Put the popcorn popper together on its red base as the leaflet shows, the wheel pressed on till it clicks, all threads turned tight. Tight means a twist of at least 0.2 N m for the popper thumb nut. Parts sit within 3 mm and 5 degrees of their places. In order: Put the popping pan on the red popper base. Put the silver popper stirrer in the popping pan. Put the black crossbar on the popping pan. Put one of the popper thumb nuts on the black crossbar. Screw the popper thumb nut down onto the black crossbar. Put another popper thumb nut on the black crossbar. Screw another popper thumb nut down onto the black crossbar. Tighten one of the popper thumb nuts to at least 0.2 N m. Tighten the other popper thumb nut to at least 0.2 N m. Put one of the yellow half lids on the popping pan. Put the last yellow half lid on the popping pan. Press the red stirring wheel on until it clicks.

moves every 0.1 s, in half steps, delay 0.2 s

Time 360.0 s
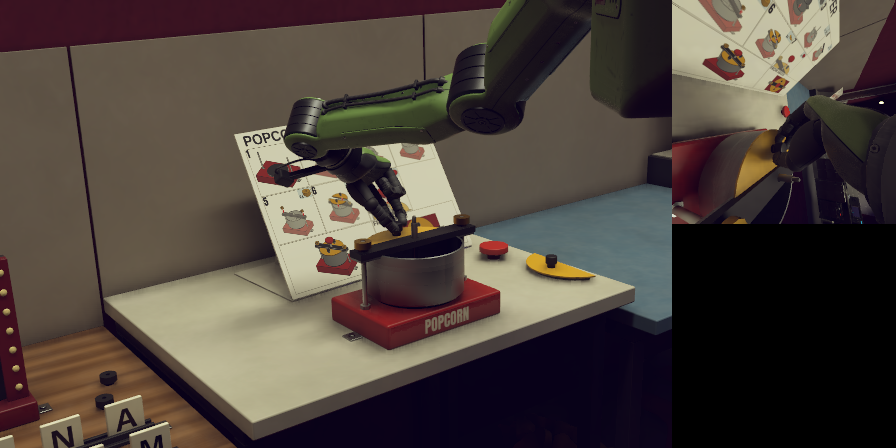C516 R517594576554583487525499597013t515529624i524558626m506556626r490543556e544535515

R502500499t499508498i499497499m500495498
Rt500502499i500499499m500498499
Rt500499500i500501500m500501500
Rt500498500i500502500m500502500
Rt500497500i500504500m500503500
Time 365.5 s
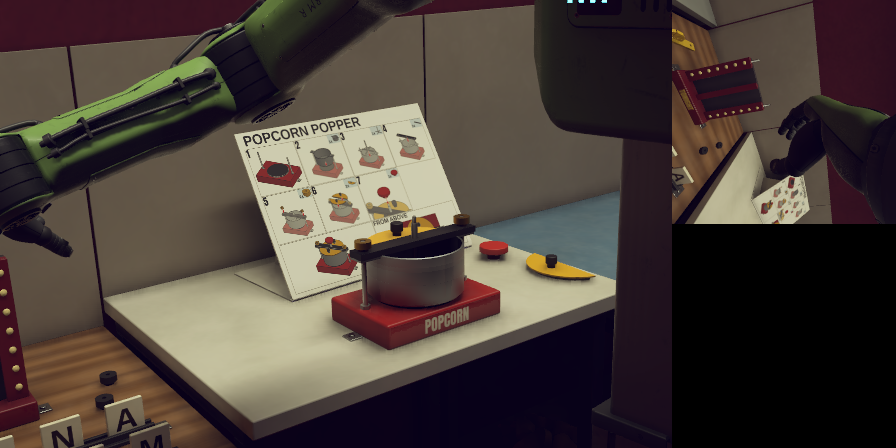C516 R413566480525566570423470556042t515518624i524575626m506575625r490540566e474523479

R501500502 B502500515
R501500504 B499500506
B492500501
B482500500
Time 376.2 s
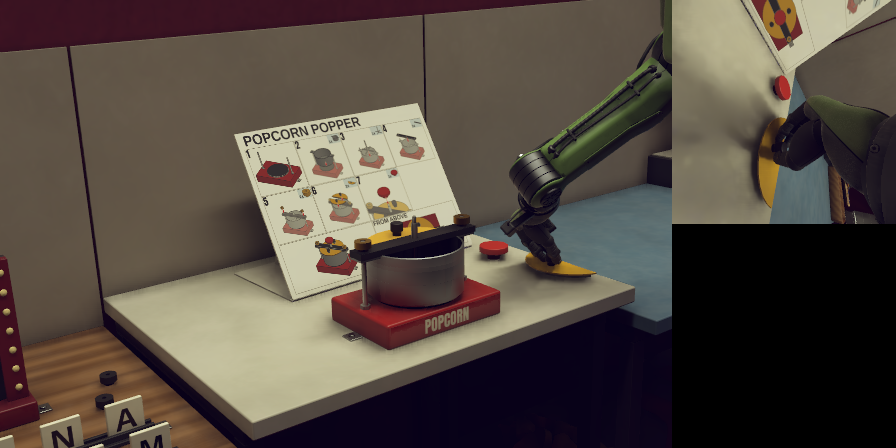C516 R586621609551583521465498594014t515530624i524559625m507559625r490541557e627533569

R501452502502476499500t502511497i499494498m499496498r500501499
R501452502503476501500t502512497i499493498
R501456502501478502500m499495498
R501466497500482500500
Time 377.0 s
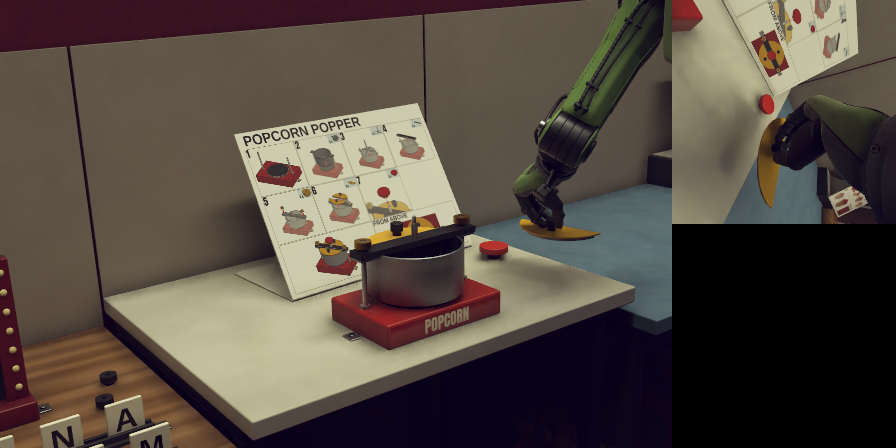C516 R586605609543584535440497580013t515531624i524559626m506559625r490543556e622505584

hold
hold
R477488500502498506500
R449476500502496512500
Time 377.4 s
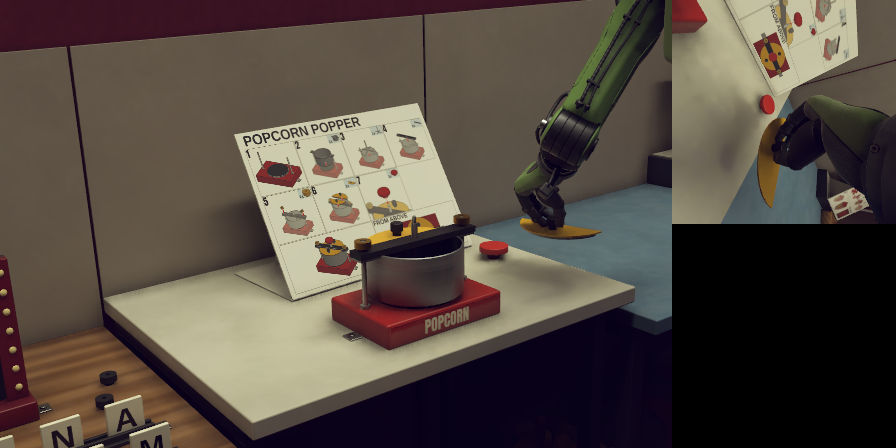C516 R586605609543583535439498579013t515531624i524559626m506559625r490543556e621503585

R425464498504494518500
R414458492503492520500
R408454483503490520500
R407452475503488518500
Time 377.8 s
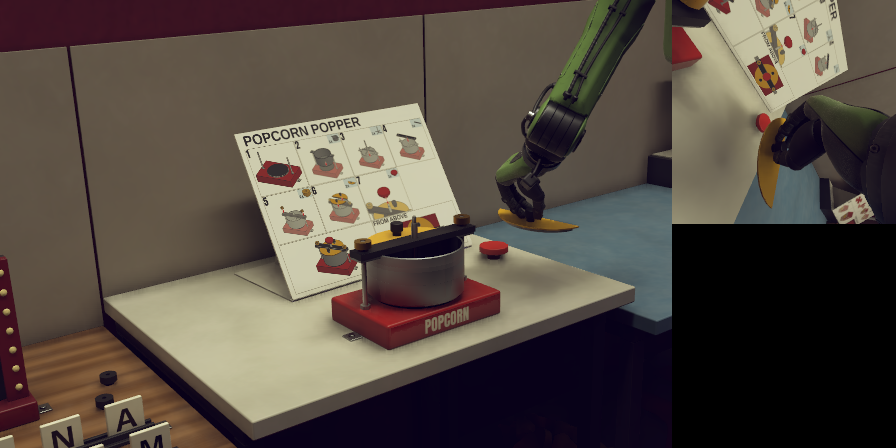C516 R574599609534586538437490577013t515531624i524559626m506559625r490543556e615500587

R407452469501486519500
R411452461500484517500
R414452453499482515500
R418450445498480511500t500512497i499492498m500496499
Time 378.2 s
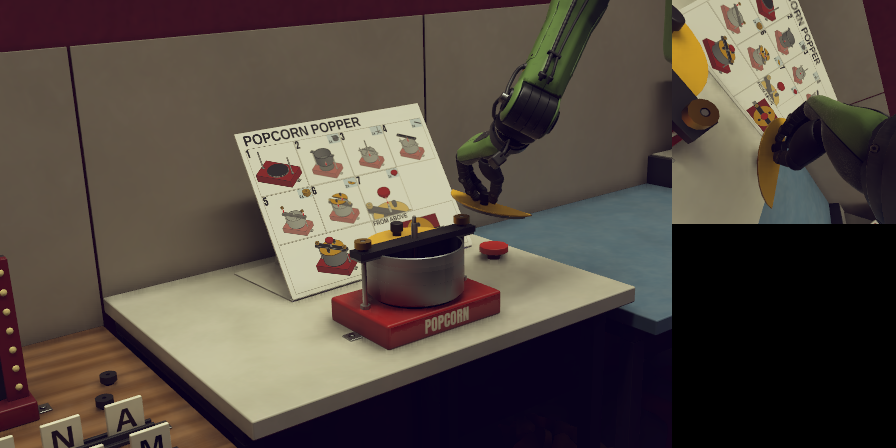C516 R554590603518589541432481571013t515531624i524559626m506559625r490543556e602493590

R427450436498476505500
R437450430501472502500
R451456433502468495500
R464466437502466489500
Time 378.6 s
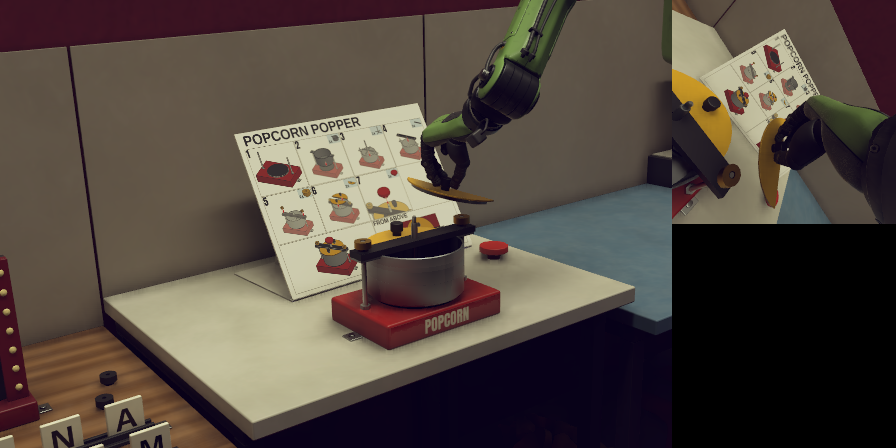C516 R538580591505591542424477560013t514531624i524559626m506559626r490543556e592487591

R478474448503468486500
R491482459505470485500e520510503
R498490467505472485500t502512496i498493497m500495497e530520501
R499494468505474485500e543532501
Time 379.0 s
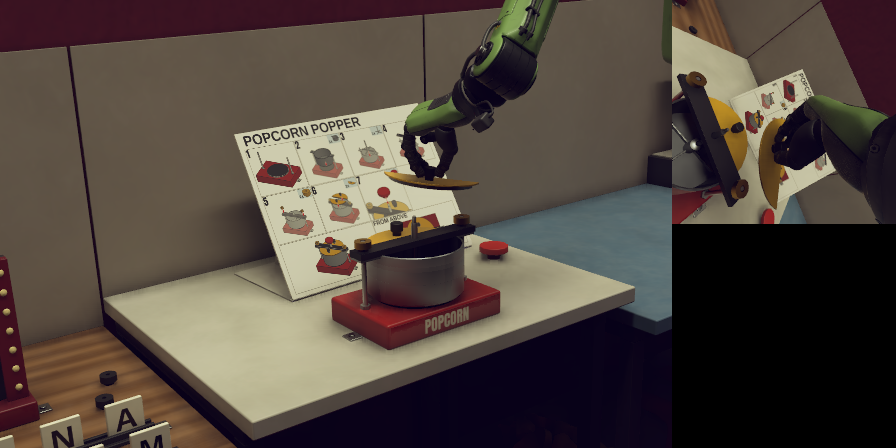C516 R532573578503589546409483537013t514531624i525558626m506559626r490543556e589484590

R500498470503474486500e540534500
R501502474503474486500e523524500
R502506476504474488500e525522497
R501508474502474489500e527530498
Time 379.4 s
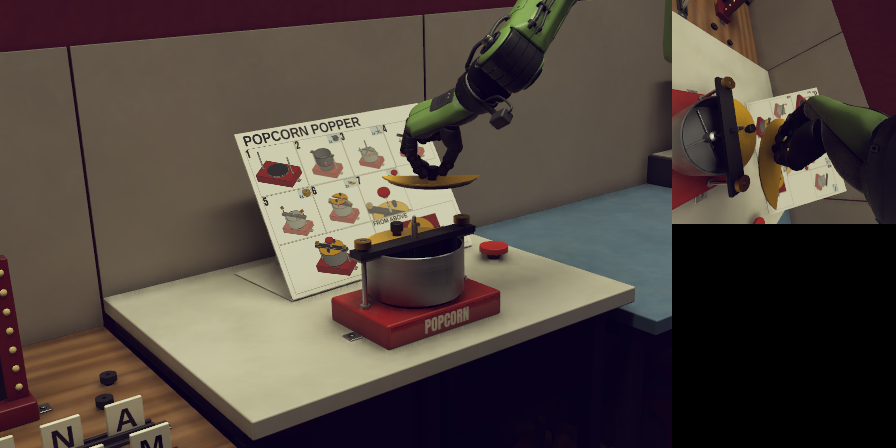C516 R532572573503587549403491521012t514531624i524559626m506559625r490543556e595489591

R501512474503476490500t503511497e538540494
R501514474501474491500e536544493
R499516475502474493500e541548489
R498516473502474493500e542548486
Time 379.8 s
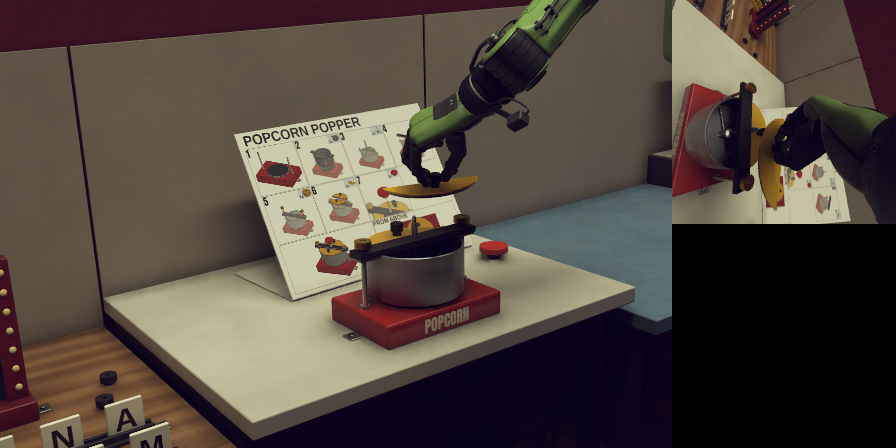C516 R532575567500586551400500500013t515531624i524559626m506559625r490543556e603497590

R498522471500474496500
R497524469499472498500
R496526467498474501500
R496528465496474501500
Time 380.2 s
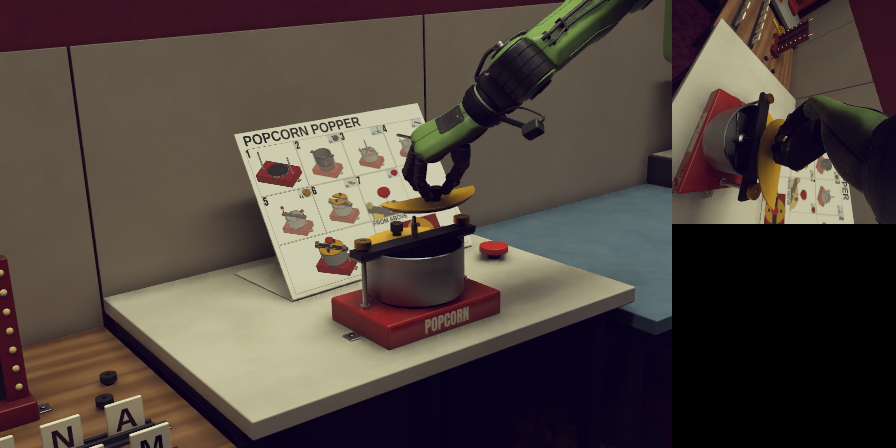C516 R532578562494586551401503484013t515531624i524559626m506559625r490543556e610505587

R495528470497478503500
R495524476497482503500
R499520485497488503500
R500518496498492501500
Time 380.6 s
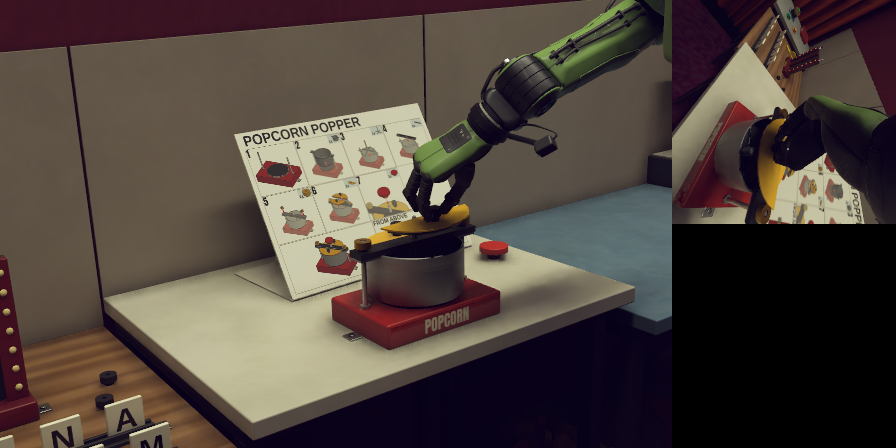C516 R531584555483586548406501466013t515531624i524559626m506559625r490543556e620519580

R500512500500496500500
hold
R499500498
hold
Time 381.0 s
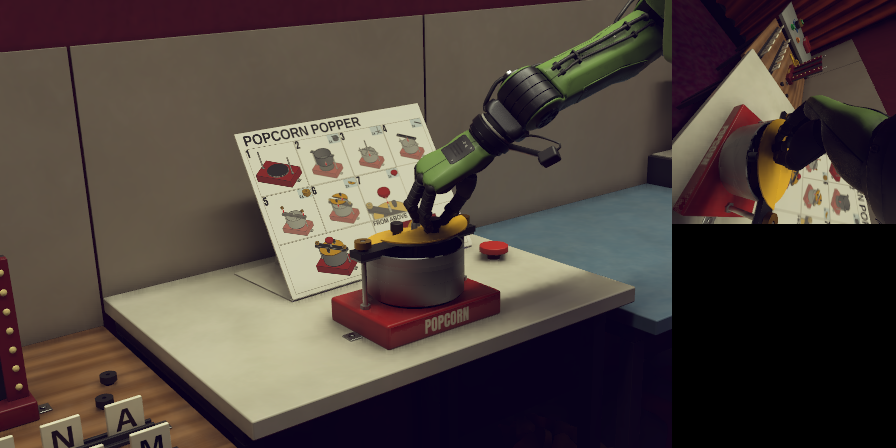C516 R530587555481586547407500462013t515531624i524559626m506559625r490543556e621521578

hold
R500500500t501512497i498492497m500496499
R500502500496498500500
R501506502492496501500
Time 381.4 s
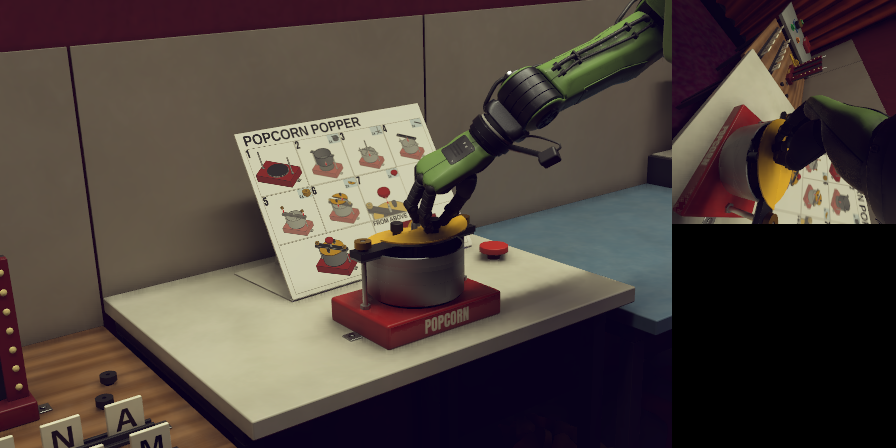C516 R530587555481586547407500462013t515531624i524559626m506559625r490543556e622521578

R501510502492498501500
R500512500494498500500
R500512500494498502500
R500510500
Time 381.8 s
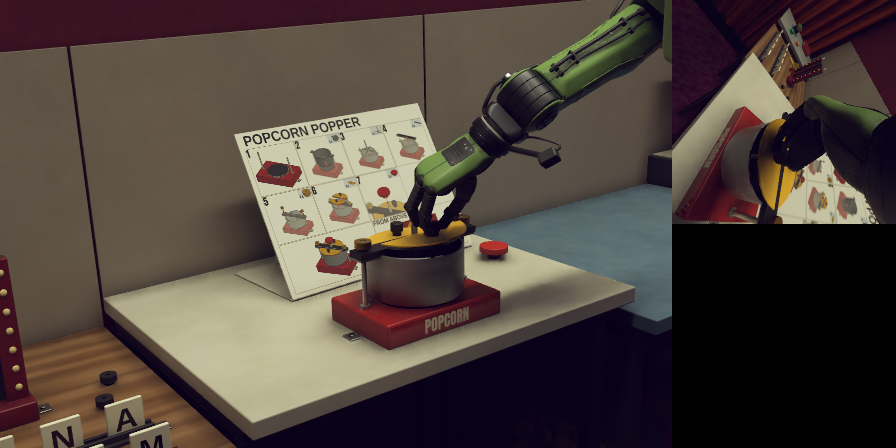C516 R530589555480588542408498461013t515531624i524559625m506559625r490543556e620518580

R498510501
R499512503501500502500
R499512503
R498510501501500502500
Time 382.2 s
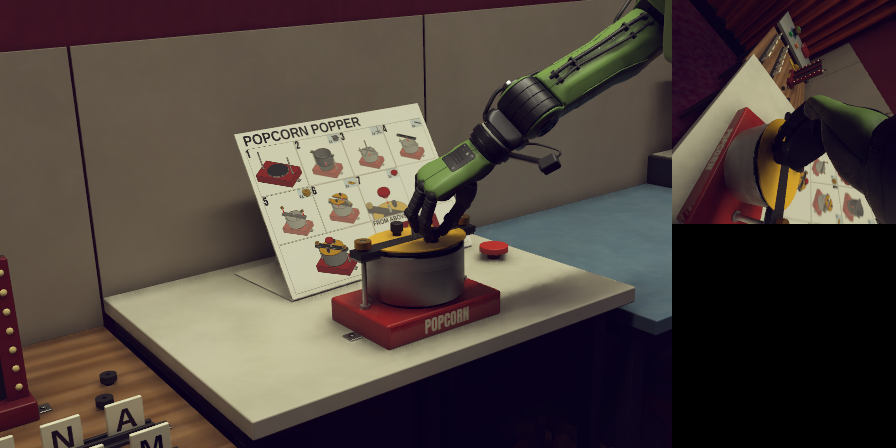C516 R530592555479589540408496460013t515531624i524559625m506559625r490543556e622520578

R497508499
hold
R500502500
hold
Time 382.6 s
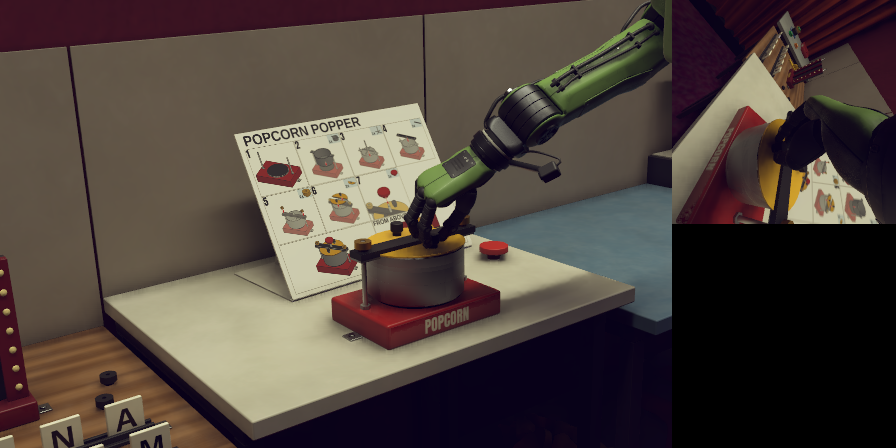C516 R530593555478589541409495460013t515531624i524559625m506559625r490543556e624523576

hold
Rt501510497i498493498
Rt500504499i499497499m500498499
Rt500499500i500501500m500501500
Rt500498500i500502500m500502500
Rt500497500i500503500m500503500
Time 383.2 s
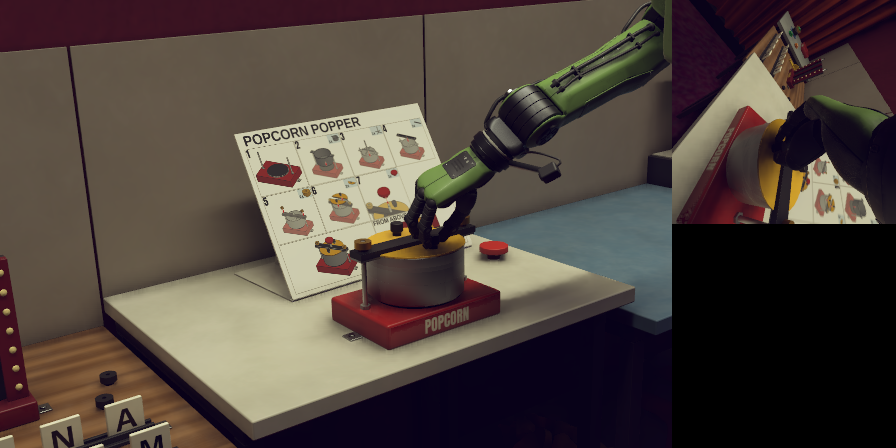C516 R530593555478589541409495460013t515531624i524559626m506559625r490543556e624523576

Rt500496500i500504500m500504500
Rt500491500i500511500m500511500r500499504
Rt500494500r500499505
Rr500499505
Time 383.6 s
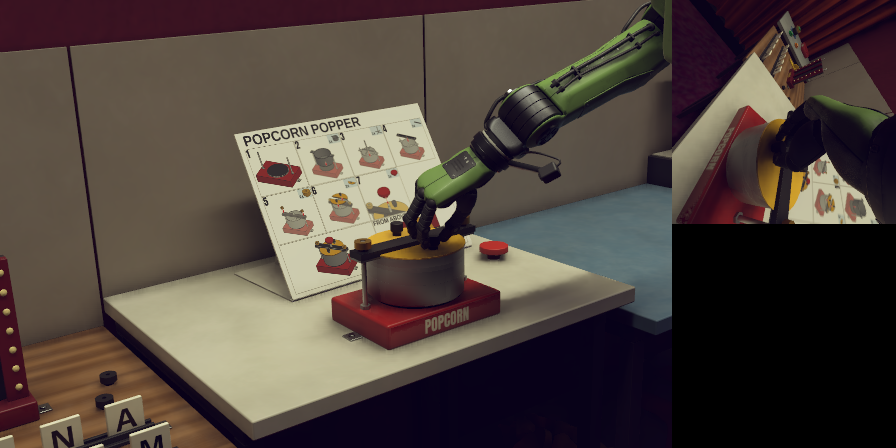C516 R530593555478589541409495460020t515527624i524563626m506563625r490543556e624523576

Rr500499505
Rr500499505
Rr500499504
hold
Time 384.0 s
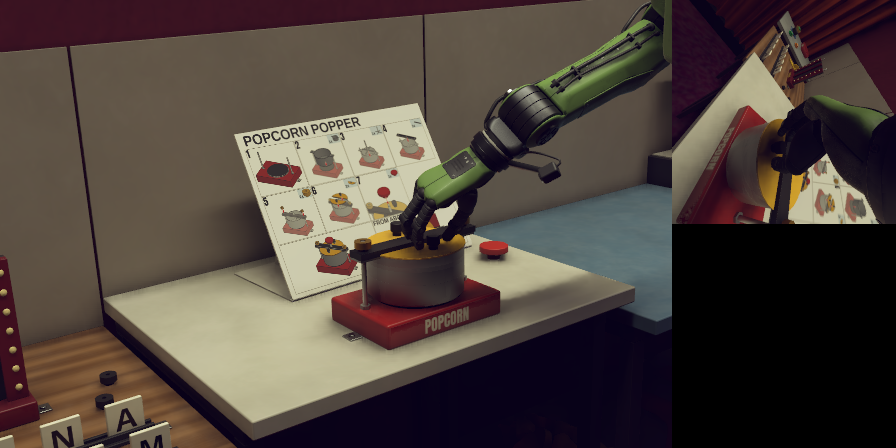C516 R530593555478589541409495460036t515522624i524572626m506572625r490541562e624523576

hold
R500492496499504498500t500494500i500506500m500506500
R502482489499508498500t500485500i500514500m500515500
R506476483499514496500t500481500i500518500m500519500
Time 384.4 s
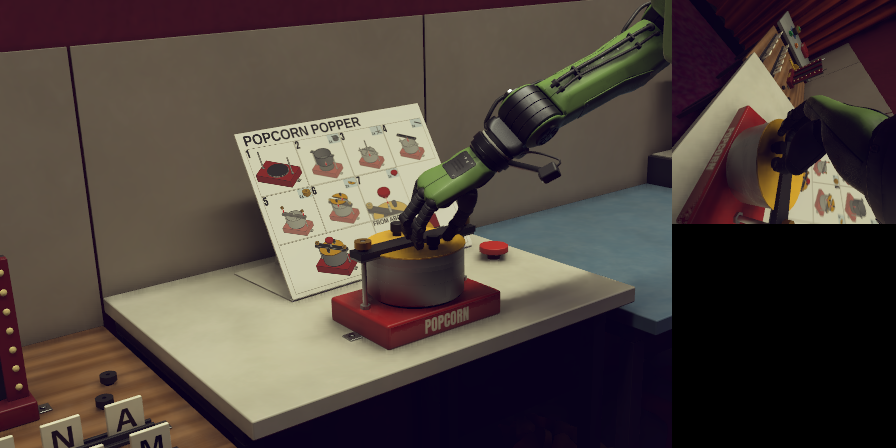C516 R530593555478589541408495460036t515521624i524573626m506572625r490540566e624523576

R508472480497518497500
R504460488497516499500
R500450496499514498500
R500454500500512500500
